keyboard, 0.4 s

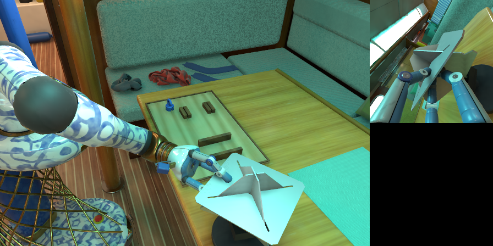R 92 506 439, 82 -5 -57, 6 100 0, 0, tips 0 -8 146, 5 4 145, -4 5 145. Camera 684, 0 61 79, 100 0 0

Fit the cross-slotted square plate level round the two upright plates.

> f22 z46
